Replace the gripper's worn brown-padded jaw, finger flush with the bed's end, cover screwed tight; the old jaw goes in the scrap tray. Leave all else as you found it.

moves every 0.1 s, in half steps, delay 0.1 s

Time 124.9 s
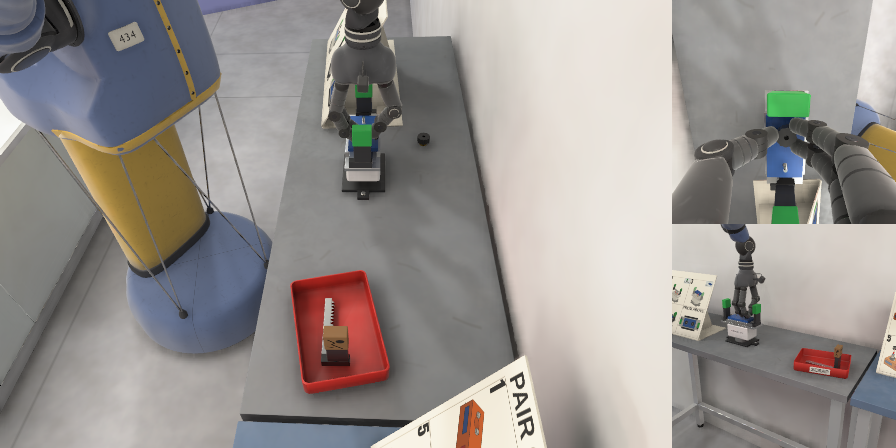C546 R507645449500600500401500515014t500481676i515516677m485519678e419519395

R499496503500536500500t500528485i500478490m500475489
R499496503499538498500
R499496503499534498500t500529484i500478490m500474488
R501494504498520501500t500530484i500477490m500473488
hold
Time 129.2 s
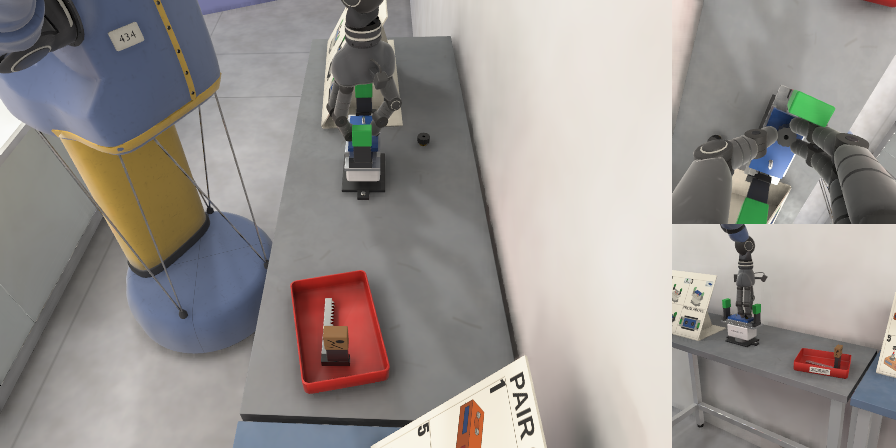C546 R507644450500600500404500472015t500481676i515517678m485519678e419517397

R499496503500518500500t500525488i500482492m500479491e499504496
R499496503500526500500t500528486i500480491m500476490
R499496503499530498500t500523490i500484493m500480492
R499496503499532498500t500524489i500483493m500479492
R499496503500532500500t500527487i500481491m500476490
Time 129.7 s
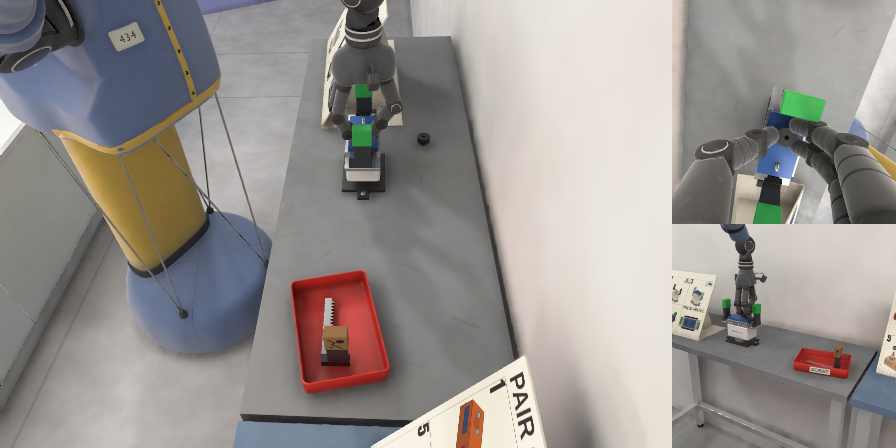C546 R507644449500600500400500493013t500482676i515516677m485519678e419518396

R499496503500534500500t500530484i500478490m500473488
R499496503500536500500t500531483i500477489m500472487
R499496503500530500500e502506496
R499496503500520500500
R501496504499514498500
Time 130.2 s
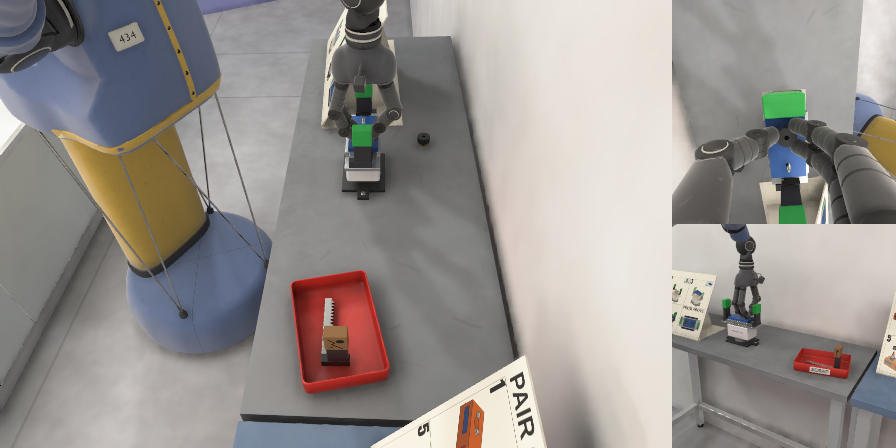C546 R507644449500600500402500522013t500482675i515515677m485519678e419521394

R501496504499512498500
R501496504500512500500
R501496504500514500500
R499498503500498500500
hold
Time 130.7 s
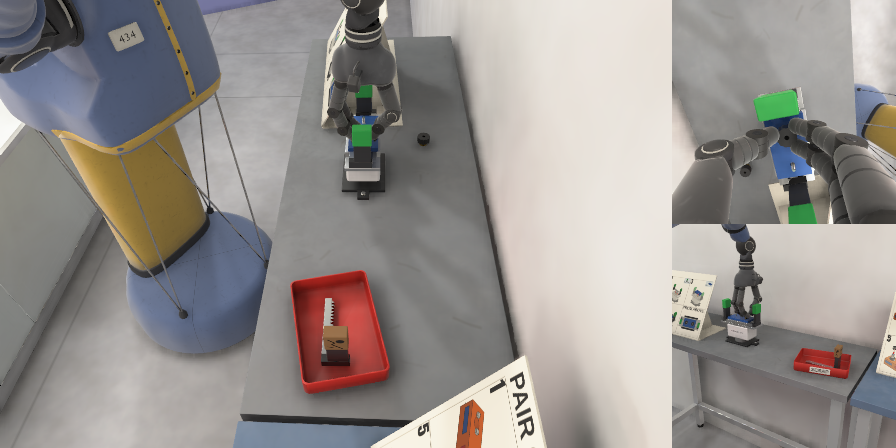C546 R507645449500600500405500531012t500482675i515515677m485519678e419522393

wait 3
R499496503t500525488i500482492m500477491
Rt500510496i500493497m500491497
Rt500499500i500501500m500501500
R499494503t500498500i500502500m500502500
Rt500497500i500503500m500502500
R501494504t500497500i500503500m500503500
R501484504
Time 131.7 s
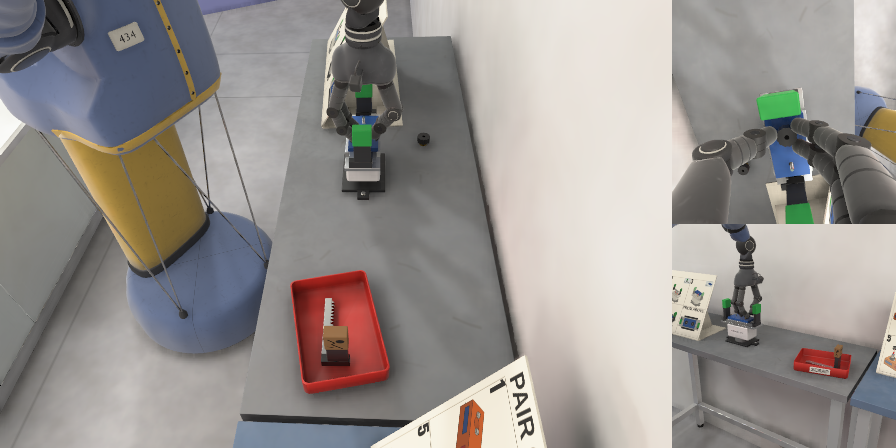C546 R507644449500600500404500528019t500479676i515518678m485522679e419521393

R501474504
R506472506
R516476509500496500500t500499500i500503500
R537480519500494500500t500498500m500500499
R556482530499492498500
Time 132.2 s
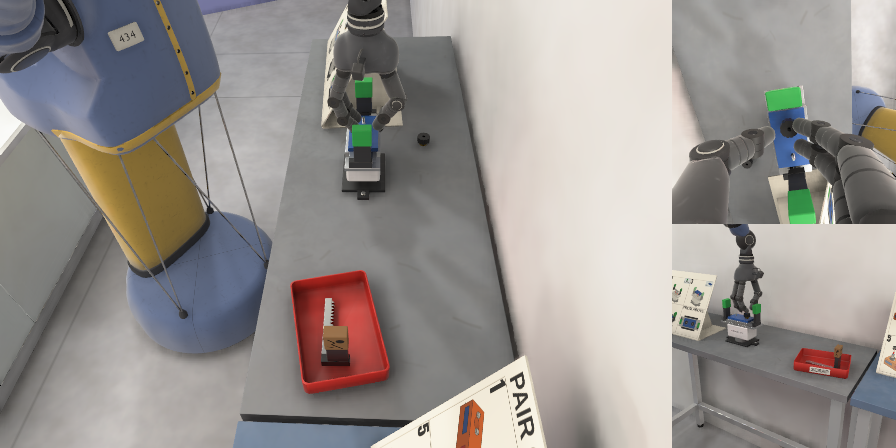C546 R509639450500600500404500527023t500477676i515521678m485525679e419519395

R574494542497490499500e559500560
R582510551500488500500i500501500e571510568
R576534557500488500500
R568554558499488498500
R556572563499488498500
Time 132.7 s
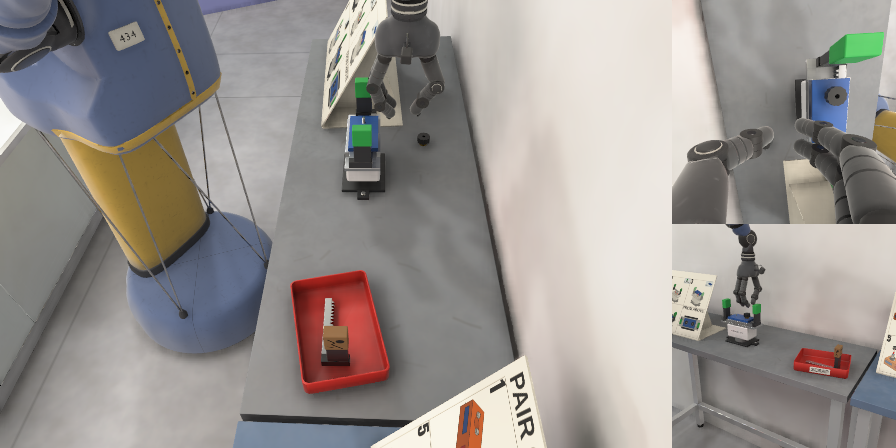C546 R528640461499600500402499518026t500475676i515524678m485524678e435521411

R546576563499490496500
R535572556499492496500
R525562548501494497500
R516548535501496497500
R512532521499496498500
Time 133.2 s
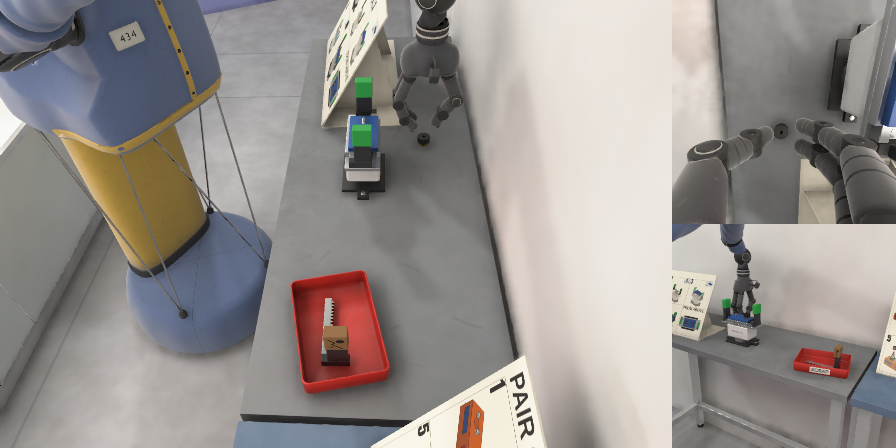C546 R540660477500600500400500509027t500475676i515524678m485524678e451534423

R504516509
R499504506
hold
hold
R499506503e504506502
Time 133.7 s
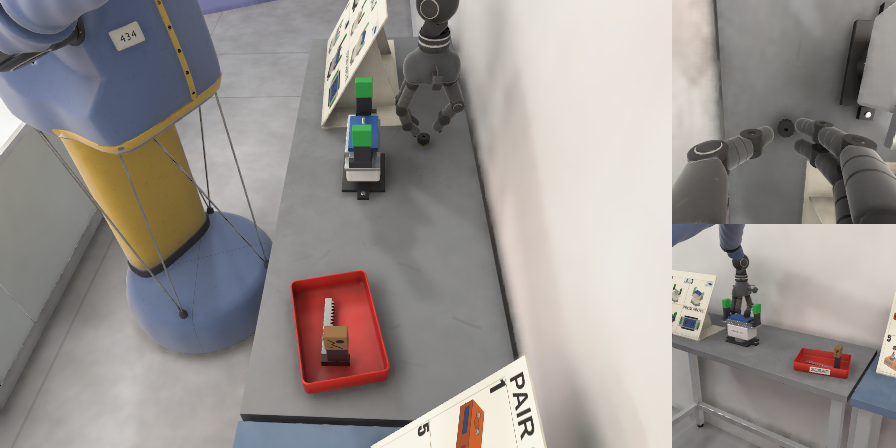C546 R542665479500600499400500507027t500475676i515524678m485524678e454537425

R501518504e508514502
R502524506e510518501
R501524504502500499500e509518499
R499520503e508518497
R498514501500500500500e508518497
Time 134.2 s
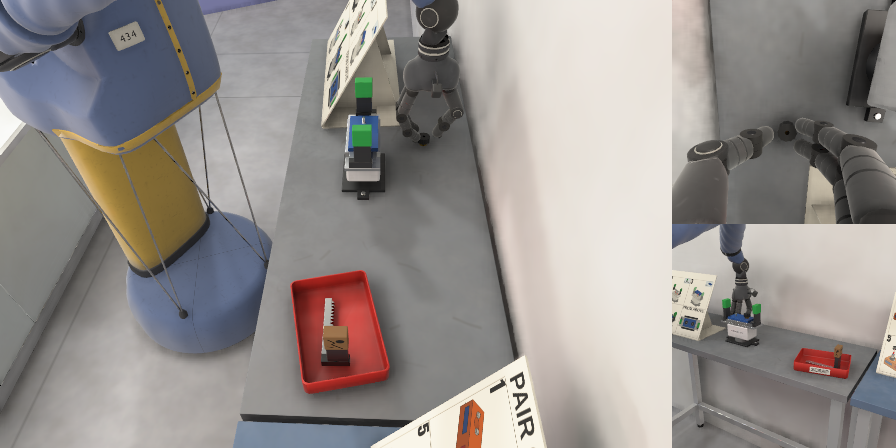C546 R542670480500600500400500507027t500475676i515524678m485524678e456539425

R498506501
hold
R499498503
hold
Rt500503500i500496500m500497500
Rm500496500
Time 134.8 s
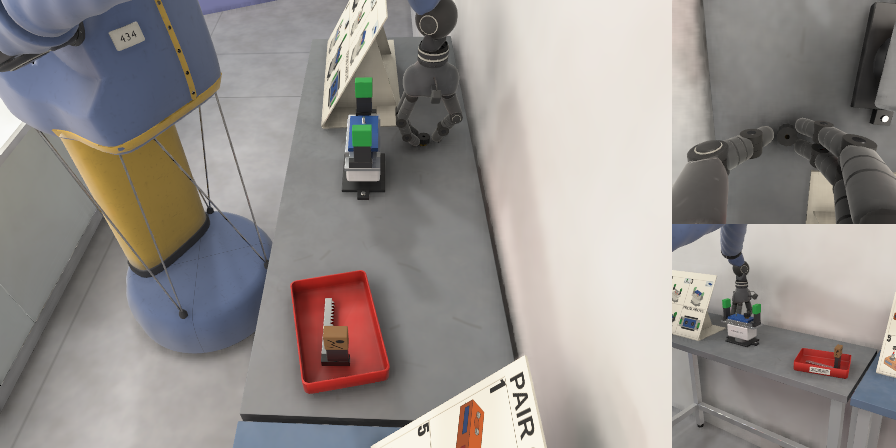C546 R542672480500600500400500507026t500475676i515524678m485524678e456541425

Rt500504500i500496500
Rt500504500i500496500m500496500
Ri500496500m500496500
Rt500499500i500499500m500501500
Rt500504499i500497499m500498499
Rt500508497i500494498m500494498
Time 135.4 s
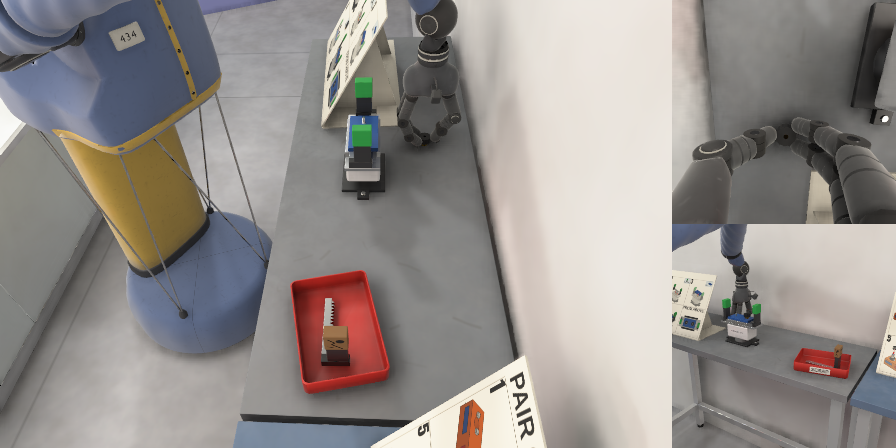C546 R542672480500600500400500507019t500479676i515519678m485520678e456541425

Rt500511496i500492497m500492497
R499494503m500492497
R499490503t500510496i500492497m500491497
R498482501i500493498
R498478501
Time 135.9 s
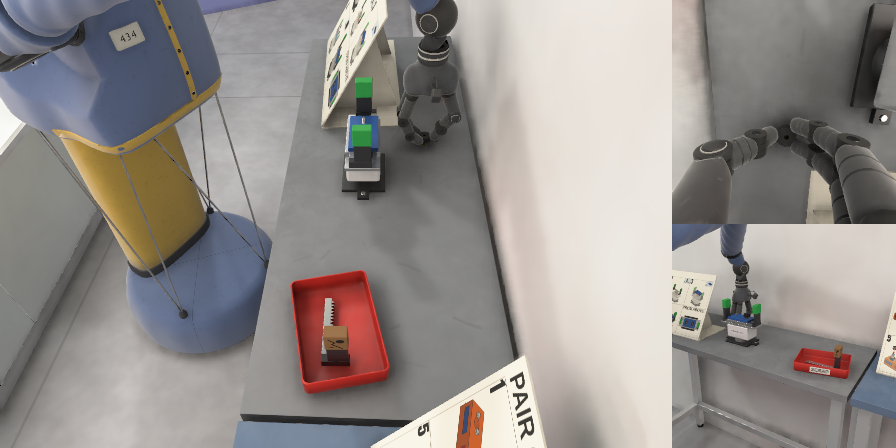C546 R542671480500600500400500507015t500481676i515517677m485520677e456540425

hold
R499494503
R499498503
hold
R498496501
R495482496
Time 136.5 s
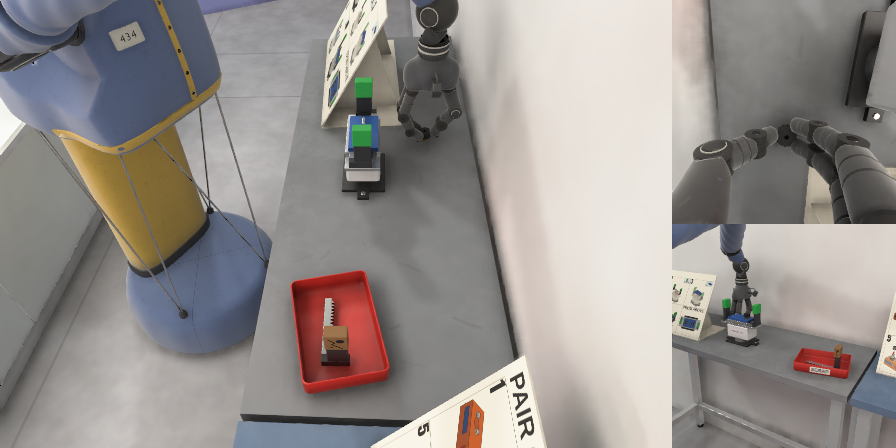C546 R542669480500600500400500507015t500481676i515517678m485520677e455539425

R490464485
R484446472
R476432463
R466422456e452450472
R459414453
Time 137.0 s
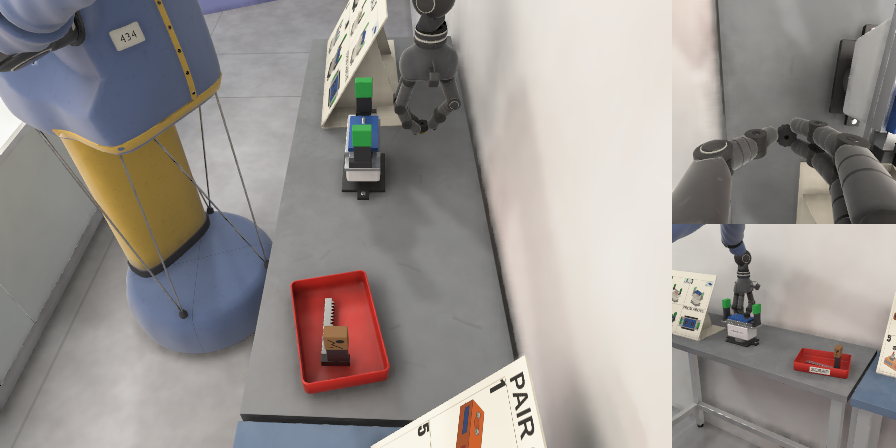C546 R539658474501600500400501507015t500481676i515517678m485520677e449532420

R448414458
R439422466
R431442479
R427464491
R428488504e461484473
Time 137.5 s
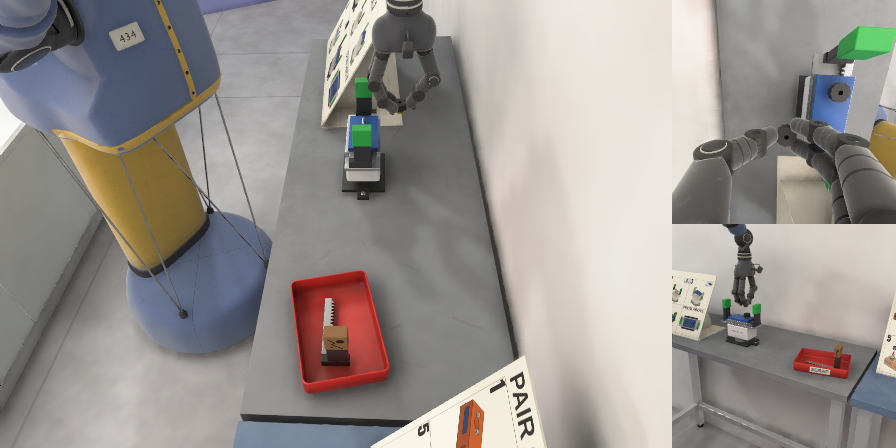C546 R524637463501600500400501507015t500481676i515517678m485520677e431518409

R433506511499498503500
R448518513
R469518508
R487512506
hold
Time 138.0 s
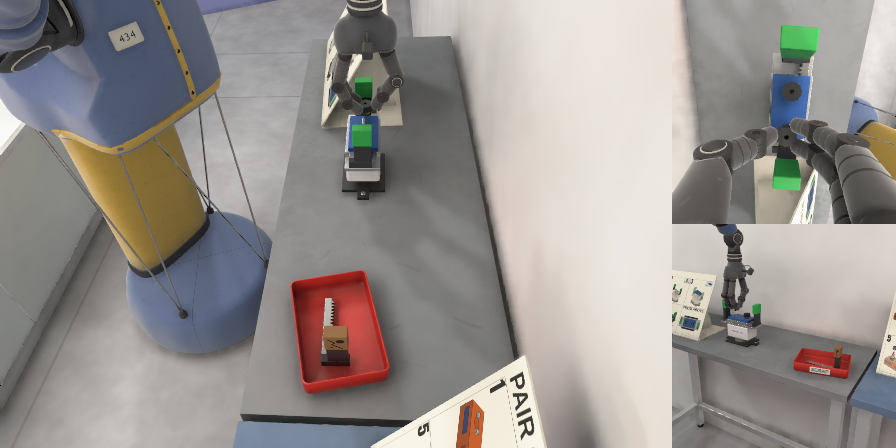C546 R508639464501600500400501506015t500481676i515517678m485520677e423516403

R498498504
hold
hold
hold
R501500502
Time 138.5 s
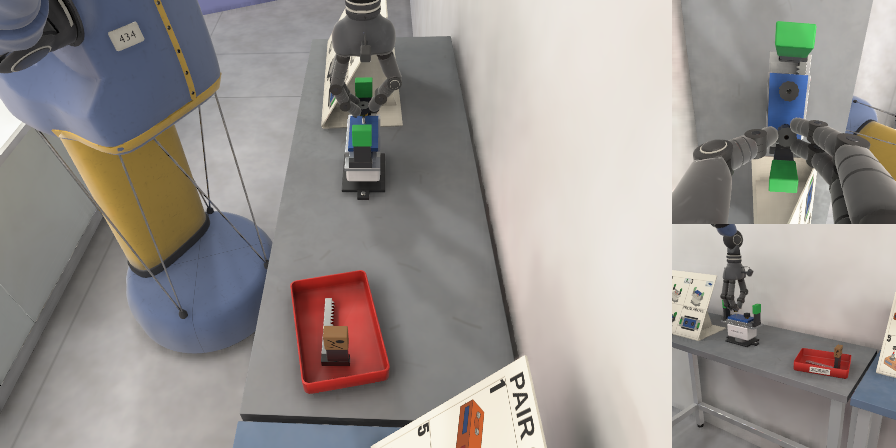C546 R508639464500600500400500506015t500481676i515517678m485520677e423516402

R501502502
R499504503
R499506503
R499508503
R499508503
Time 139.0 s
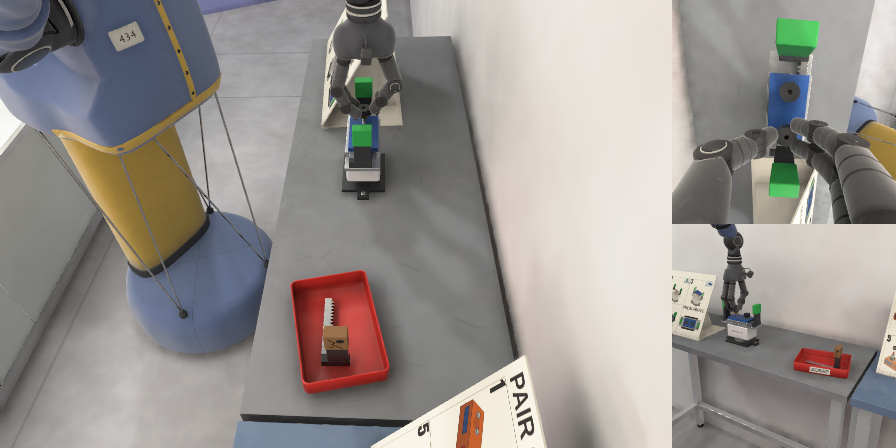C546 R508641464500600500400500506015t500481676i515517678m485520677e424517402

R499508503
R499508503
R499504503
R499500503
hold
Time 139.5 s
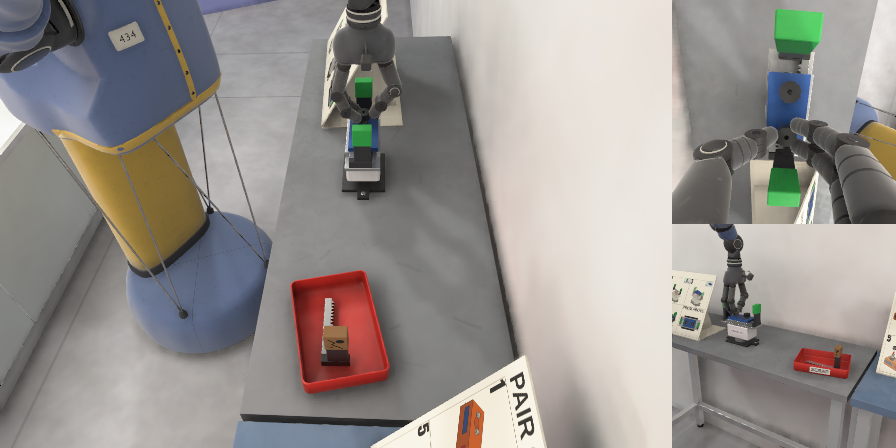C546 R508643464500600500400500506016t500480676i515517678m485520678e425519402

hold
Rt500505499i500496499m500495499
Rt500501500i500499500m500499500
Rt500499500i500502500m500501500
R501498502t500497500i500503500m500503500
R504498499i500503500m500503500
R508498497
R518498491
R526498488m500499499
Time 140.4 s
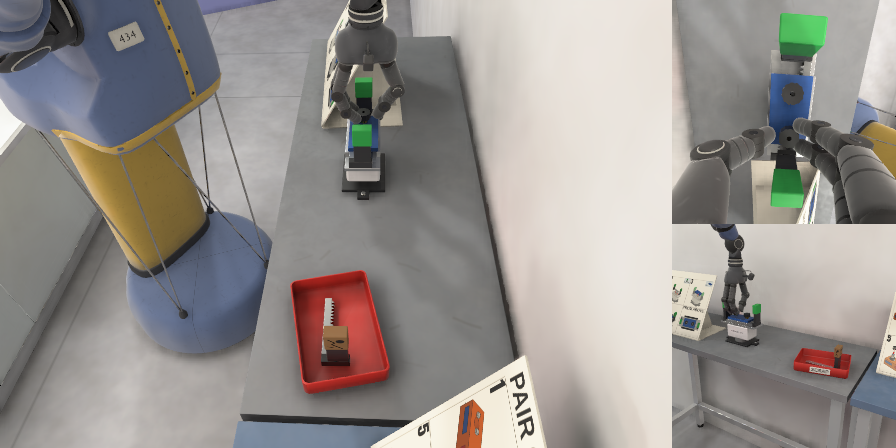C546 R509643463500600500400500506024t500477676i515521678m485527679e425519402

R522500505500502500500m500494498
R509502525i500497499m500488497e518500519
R488500537i500494498m500484496
R470500542m500483496
R462498523i500490497
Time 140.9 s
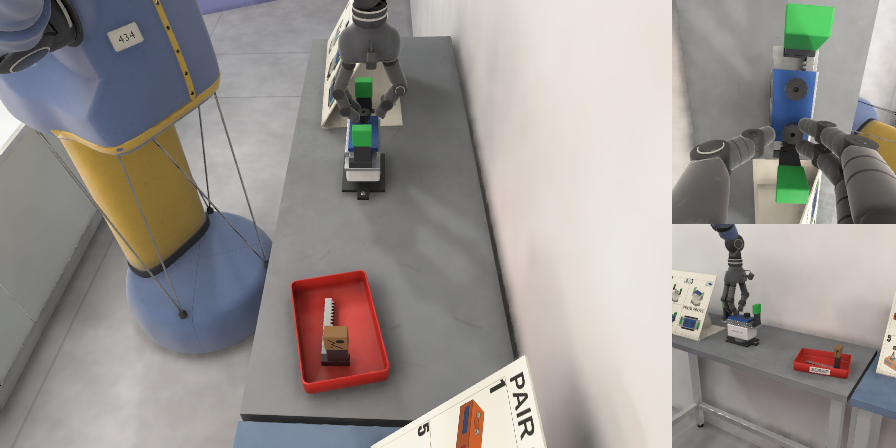C546 R509643466499600500400499507026t500477676i515527679m485524677e427518404

R462498494i500491498m500499501
R474496472500500500500i500499500m500503502
R487498458t500506498i500502501m500504502
R504500459t500512497i500504501
R521500474t500514496
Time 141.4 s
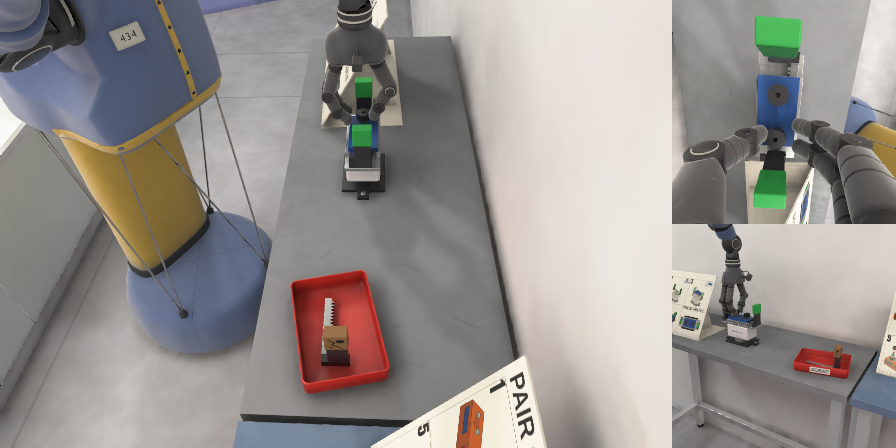C546 R504643462500600500400500506029t500469678i515520677m485522678e422518399

R539498498t500510496
R547498520t500499500i500502500m500501500e534504530
R533498536e531502532
R514498543t500495502m500487497e522502522
R488500539m500482496e506502506
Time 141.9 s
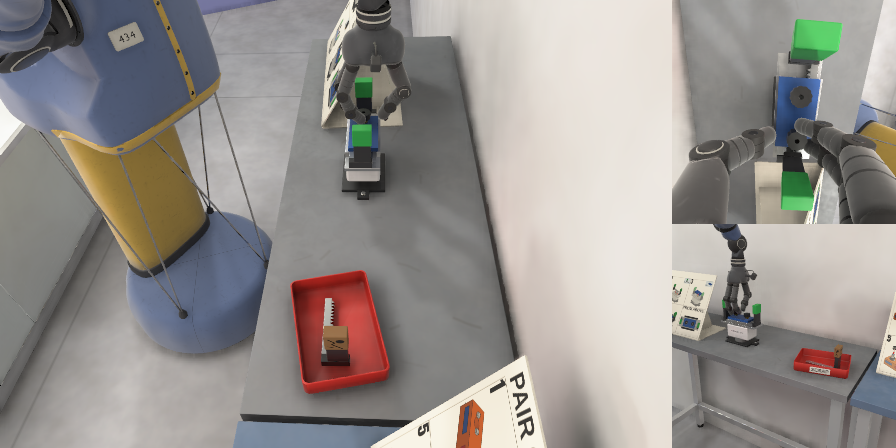C546 R512643462499600500400499506030t500478675i515523678m485537680e427519404

R468498538m500482496e494500492
R460500519i500491499m500491498e482500481
R461498492m500501500
R474496472i500499500m500504501
R487498458m500504501
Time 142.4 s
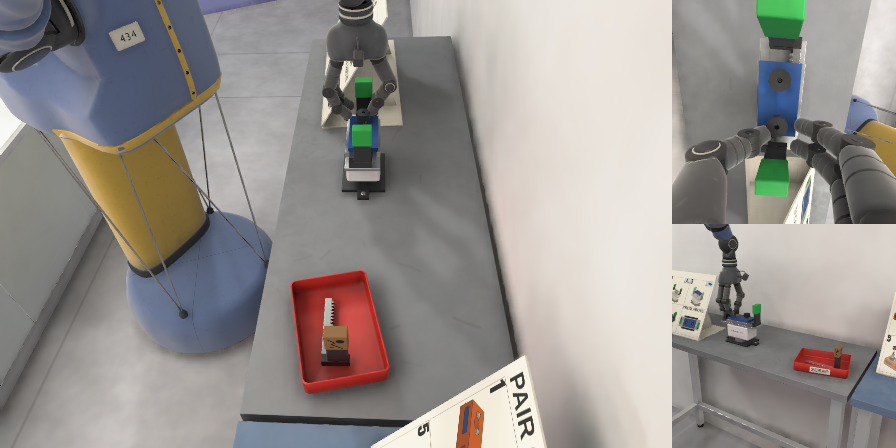C546 R504643467500600500400500506031t500468678i515522678m485520677e424518402

R505500461t500511498
R523500473t500513497i500501500
R539498498t500509498
R545498518t500501500m500501501
R533498536t500497501
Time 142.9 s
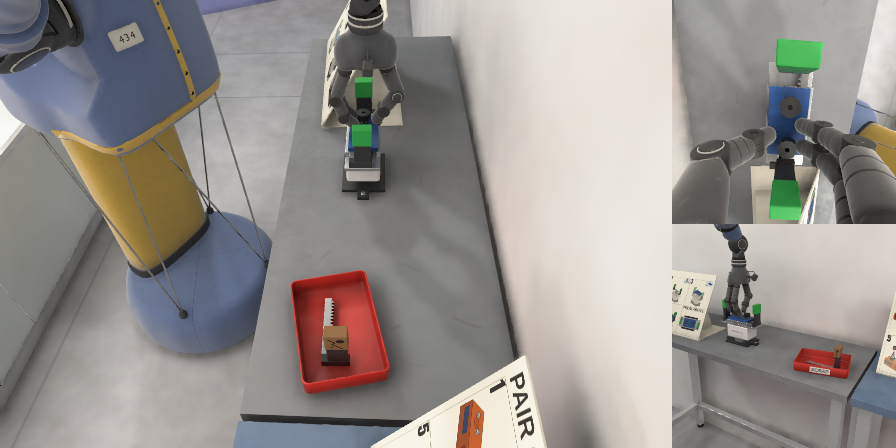C546 R509643460499600500400499507026t500479675i515524678m485531679e424519400

R514500543m500487498
R488500539m500482496e506498508
R468500538m500483496e492496496
R461498517t500499500i500491498m500493498e481498482
R463498491i500494499m500501500e474500472
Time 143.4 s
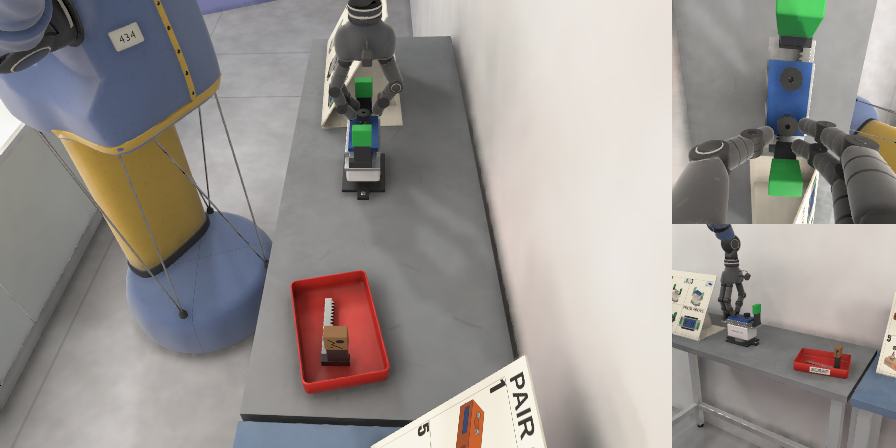C546 R507644468500600500400500506025t500475676i515526678m485520677e427518404

R473496470i500499500m500504501
R487498458m500504501
R505500461t500510498
R524500475t500512497
R539498498
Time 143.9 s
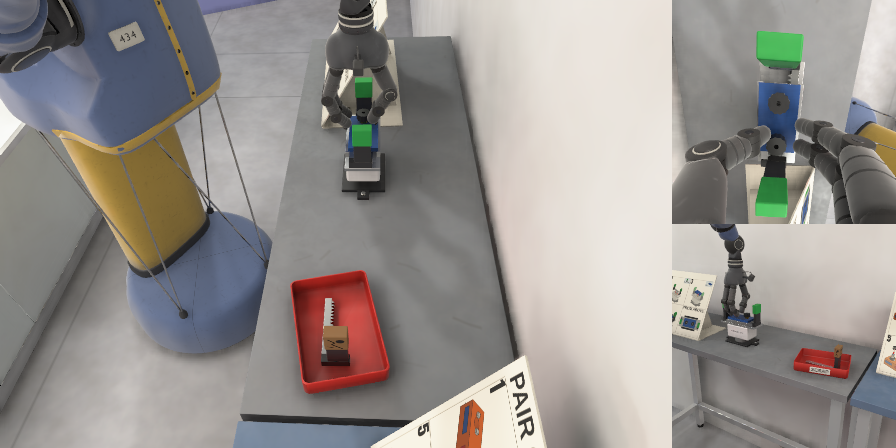C546 R505643460500600500400500507027t500473677i515523678m485523678e422519398

R545498518t500501500
R532498534t500498501
R514500543m500488498e523502523
R489500541m500482497e507498510
R468500538m500482496e494498494
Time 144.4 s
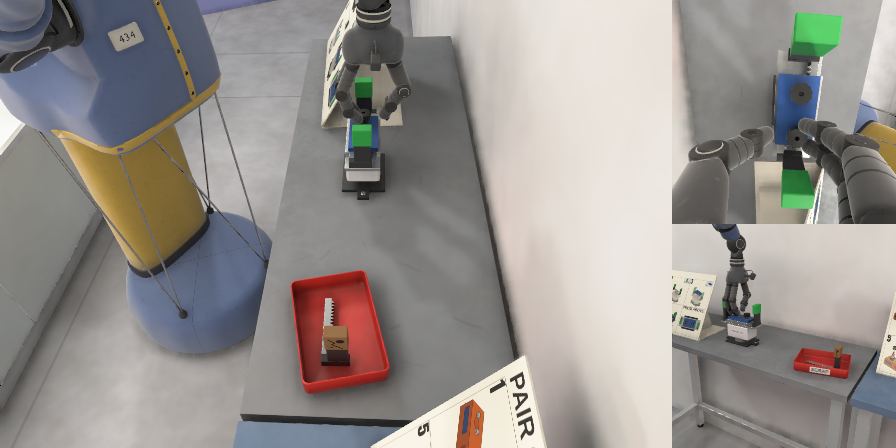C546 R511643464499600499400499506033t500475676i515530679m485532680e428519404

R459500518i500492498m500492498
R461498492i500494499m500501500
R474498472i500499500m500504501
R487500458m500504501
R505500461t500510498
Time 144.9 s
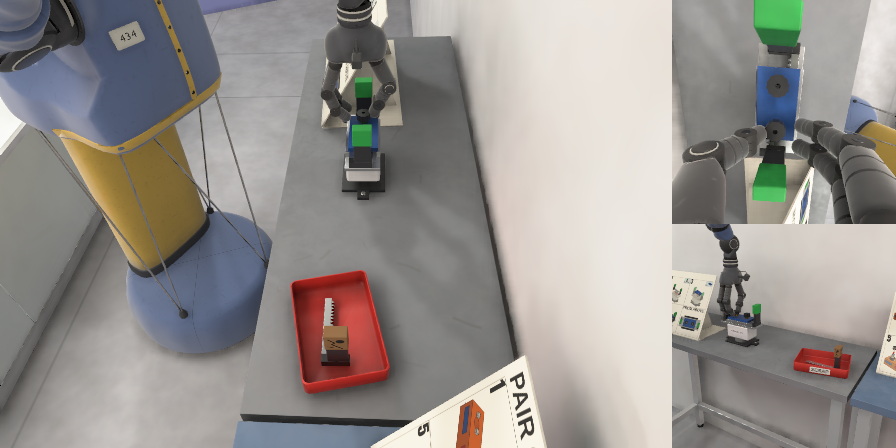C546 R504643464500600500400500506034t500466678i515523678m485522678e423518400

R523500473t500512497
R539498498
R545498518t500501500
R532498534t500498501e530502531
R514500543m500488498
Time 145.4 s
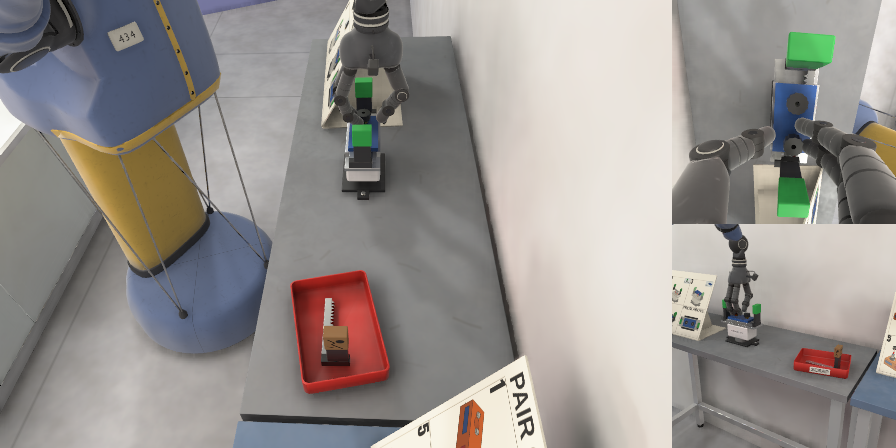C546 R511644461499600500400499507031t500477676i515524678m485537680e426520401

R488498539m500482496
R468498538t500499500m500482496
R459500518i500491498m500493498
R461498492m500501501
R474498472i500499500m500504501
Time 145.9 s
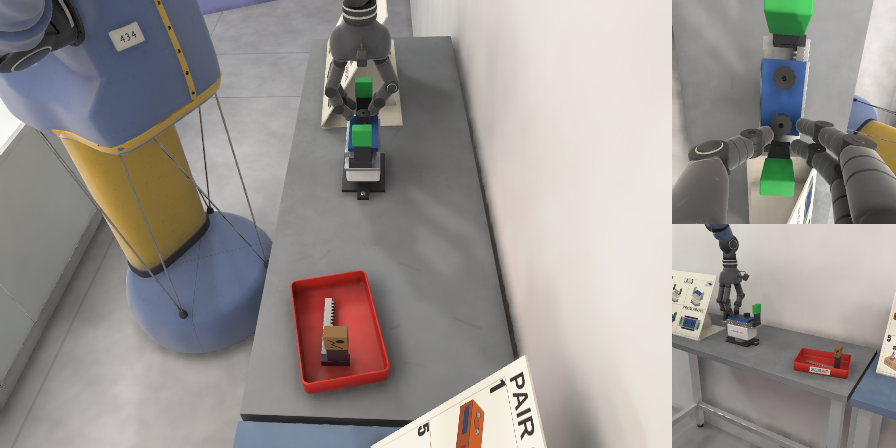C546 R506644468500600500400500506026t500473677i515524678m485519677e426519403

R487500458m500504501
R507500460t500510498e491502487
R524500475t500512497e508504504
R541498497t500508498e524506518
R545498518t500501500
